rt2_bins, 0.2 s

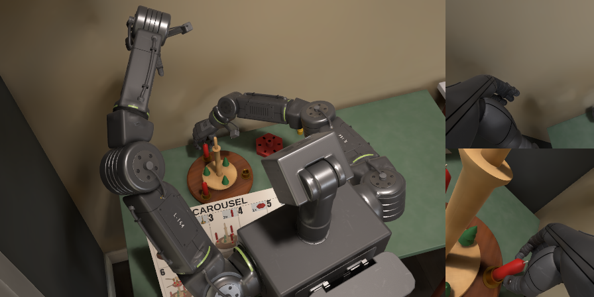R 638 -19 86, 4 1 -100, 31 95 2, 13, tips 13 21 105, 13 58 105, 6 36 60, -8 33 53, -18 33 48. L 582 102 587, 0 0 -100, -100 0 0, 81, tips 13 10 103, 18 -89 104, 3 -90 105, -11 -90 102, -24 -88 86. Base. Camera -310 340 1439, 54 -24 -80, -48 -87 -6

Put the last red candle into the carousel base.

0 128 127 141 128 128 128 213 128 128 128 128 128 128 127 128 129 128 128 129 128 128 128 128 128 128 128 128 128 0 128 128 128 128 128 128 128 128 128 128 128 128 128 128 128 128 128 128
